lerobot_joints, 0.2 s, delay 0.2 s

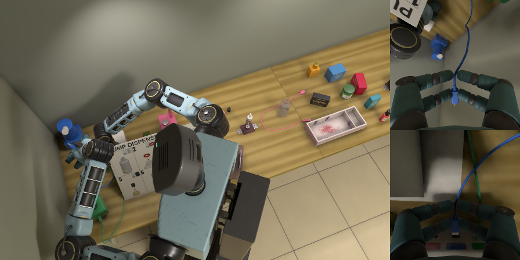R joints 70 28 -106 67 91 -59 -1, 498 -162 31, -9 10 -99, 76 64 0, 3, tips 19 -10 109, 19 10 109, -19 13 111, -19 -13 111. L joints 71 10 -73 103 -149 94 160, 529 -57 337, 68 -10 -72, 15 99 0, 4, tips 19 10 109, 19 -10 109, -19 -11 109, -19 11 109. Torso joints 813. Base. Camera -75 272 1472, 18 -43 -89, -94 -33 -3
{"right_j1.pos": 70.1, "right_j2.pos": 28.5, "right_j3.pos": -106.5, "right_j4.pos": 67.4, "right_j5.pos": 91.3, "right_j6.pos": -59.5, "right_j7.pos": -1.1, "right_grip.pos": 3, "right_thumb_x.pos": 18.6, "right_thumb_y.pos": -9.6, "right_thumb_z.pos": 109.1, "right_index_x.pos": 18.6, "right_index_y.pos": 9.8, "right_index_z.pos": 109.2, "right_middle_x.pos": -18.6, "right_middle_y.pos": 12.8, "right_middle_z.pos": 110.7, "right_ring_x.pos": -18.6, "right_ring_y.pos": -12.8, "right_ring_z.pos": 110.7, "left_j1.pos": 70.6, "left_j2.pos": 10.4, "left_j3.pos": -73.0, "left_j4.pos": 102.8, "left_j5.pos": -149.4, "left_j6.pos": 94.0, "left_j7.pos": 160.4, "left_grip.pos": 3, "left_thumb_x.pos": 18.6, "left_thumb_y.pos": 10.0, "left_thumb_z.pos": 109.3, "left_index_x.pos": 18.6, "left_index_y.pos": -9.9, "left_index_z.pos": 109.4, "left_middle_x.pos": -18.6, "left_middle_y.pos": -10.9, "left_middle_z.pos": 109.4, "left_ring_x.pos": -18.6, "left_ring_y.pos": 11.0, "left_ring_z.pos": 109.4, "t1.pos": 812.8, "forward.pos": 0.0, "left.pos": 0.0, "turn_left.pos": 0.0}

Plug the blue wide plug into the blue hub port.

{"right_j1.pos": 70.1, "right_j2.pos": 28.5, "right_j3.pos": -106.5, "right_j4.pos": 67.4, "right_j5.pos": 91.3, "right_j6.pos": -59.5, "right_j7.pos": -1.1, "right_grip.pos": 3, "right_thumb_x.pos": 18.6, "right_thumb_y.pos": -9.7, "right_thumb_z.pos": 109.1, "right_index_x.pos": 18.6, "right_index_y.pos": 9.9, "right_index_z.pos": 109.1, "right_middle_x.pos": -18.6, "right_middle_y.pos": -11.1, "right_middle_z.pos": 84.7, "right_ring_x.pos": -18.6, "right_ring_y.pos": 11.1, "right_ring_z.pos": 84.8, "left_j1.pos": 70.6, "left_j2.pos": 10.4, "left_j3.pos": -73.0, "left_j4.pos": 102.7, "left_j5.pos": -149.4, "left_j6.pos": 94.0, "left_j7.pos": 160.4, "left_grip.pos": 3, "left_thumb_x.pos": 18.6, "left_thumb_y.pos": 9.4, "left_thumb_z.pos": 109.3, "left_index_x.pos": 18.6, "left_index_y.pos": -10.0, "left_index_z.pos": 109.4, "left_middle_x.pos": -18.6, "left_middle_y.pos": 11.1, "left_middle_z.pos": 84.5, "left_ring_x.pos": -18.6, "left_ring_y.pos": -11.0, "left_ring_z.pos": 84.5, "t1.pos": 812.8, "forward.pos": 0.1, "left.pos": 0.1, "turn_left.pos": 0.0}
